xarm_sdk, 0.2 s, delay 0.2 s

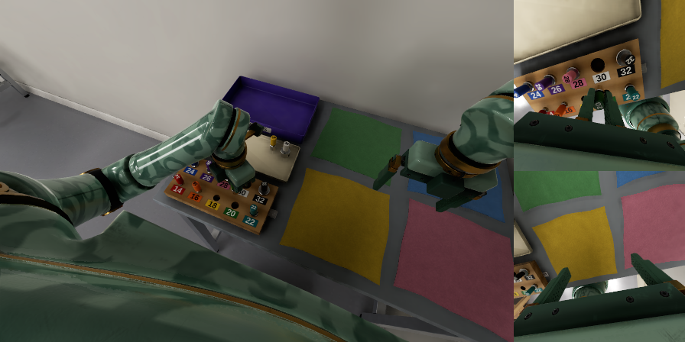R 412 -181 182, 0 0 -100, -1 -100 0, 110. L 335 177 92, 0 1 -100, -50 -87 -1, 18. Base. Camera 122 27 579, 48 20 -86, 39 -92 0
right.set_servo_cartesian([411.5, -181.3, 181.7, 179.8, 0.0, -0.4])
right.set_gripper_position(850)
left.set_servo_cartesian([334.9, 176.7, 92.1, -179.6, 0.1, -29.9])
left.set_gripper_position(136)
base.move(0.0, 0.0, 0.0)

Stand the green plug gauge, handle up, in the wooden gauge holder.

right.set_servo_cartesian([411.6, -181.4, 181.7, 179.8, 0.0, -0.4])
left.set_servo_cartesian([306.4, 167.6, 78.2, -180.0, 0.5, -29.9])
left.set_gripper_position(113)
base.move(-0.1, 0.1, 0.0)
